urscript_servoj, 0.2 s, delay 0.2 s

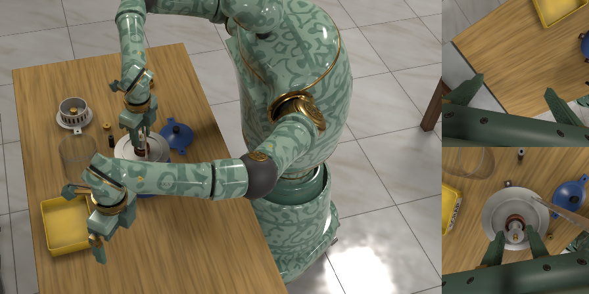R joints 125 3 -100 88 -101 98 -82, 488 52 174, -1 -1 -100, -71 -71 1, 39. L joints 142 47 -120 63 155 -122 12, 607 419 289, -1 -1 -100, -66 -75 2, 110. Torso joints 169. Base. Camera 636 1118 1361, -22 -62 -75, -96 28 5
servoj([2.1860, 0.0453, -1.7530, 1.5443, -1.7665, 1.7122, -1.4347]) # right
rq_move(165) # right
servoj([2.4818, 0.8153, -2.0929, 1.0957, 2.7009, -2.1244, 0.2133]) # left
rq_move(0) # left
set_torso([0.169])
set_base([0.000, 0.000, 0.0000])

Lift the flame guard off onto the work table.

servoj([2.1768, 0.0437, -1.7569, 1.5473, -1.7714, 1.7033, -1.4267]) # right
rq_move(255) # right
set_base([0.000, 0.000, -0.0003])
